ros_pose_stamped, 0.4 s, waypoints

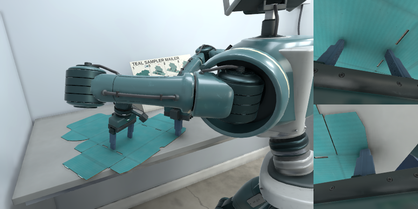R 338 -49 15, 5 1 -100, -100 -3 -5, 0. L 506 114 17, 22 0 -98, -1 100 0, 90. Base. Camera -53 646 421, 54 -77 -33, -83 -56 -7
right_pose: {position: {x: 0.3375, y: -0.0491, z: 0.0152}, orientation: {x: -0.718, y: 0.695, z: -0.013, w: 0.022}}
right_gripper: {position: 0.0000}
left_pose: {position: {x: 0.5055, y: 0.1142, z: 0.0169}, orientation: {x: -0.006, y: 0.994, z: 0.000, w: 0.112}}
left_gripper: {position: 0.0898}
base: {forward: 0.0000, left: 0.0000, turn_left: 0.000}

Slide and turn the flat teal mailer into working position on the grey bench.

right_pose: {position: {x: 0.3338, y: -0.0496, z: 0.0195}, orientation: {x: -0.718, y: 0.696, z: -0.013, w: 0.014}}
left_pose: {position: {x: 0.5032, y: 0.1147, z: 0.0167}, orientation: {x: -0.010, y: 0.995, z: -0.005, w: 0.101}}
left_gripper: {position: 0.0900}
base: {forward: -0.0001, left: 0.0000, turn_left: 0.000}
